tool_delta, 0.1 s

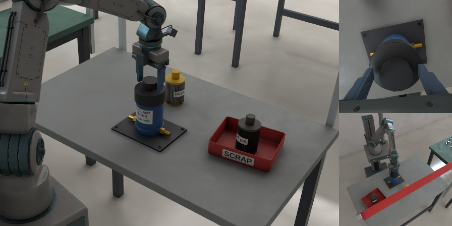R -31 777 1360, 1 100 0, 75 0 -67, 75. Camera 959, 2 55 84, 100 -4 0

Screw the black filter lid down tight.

R500500499500500500535
